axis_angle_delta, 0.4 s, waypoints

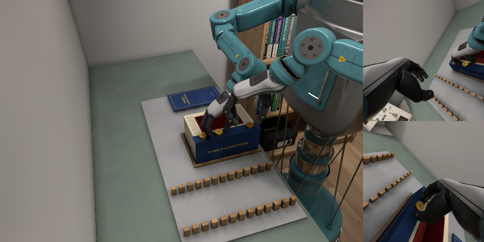R 480 54 129, 0 0 -100, 100 3 0, 37, tips 15 22 124, 23 75 125, 6 73 125. L 483 228 311, 0 0 -100, -90 43 0, 35, tips 16 -22 124, 24 -72 126, 7 -72 125. Base. Camera 756 698 748, -18 -75 -64, -96 28 -5

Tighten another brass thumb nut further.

right position: -0.2 0.0 1.8; rotation: 0.01 -0.02 1.00 3.0; gripper: 3.4; thumb: 0.0 0.0 0.0; index: 0.0 -0.4 0.1; middle: 0.0 0.0 0.0
left position: 0.0 0.0 0.0; rotation: -0.01 0.78 -0.63 0.4; gripper: 3.5; thumb: 0.0 0.0 0.0; index: 0.0 0.0 0.0; middle: 0.0 0.0 0.0
base: 0.0 0.0 0.0
